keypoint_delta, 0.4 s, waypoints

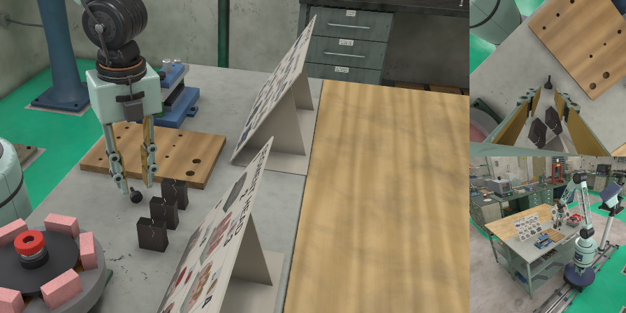R -198 593 792, 0 100 0, 89 0 46, 40. Base. Camera 1515, 1 56 83, 100 -2 0

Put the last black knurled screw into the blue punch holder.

R501504500500499501500499501
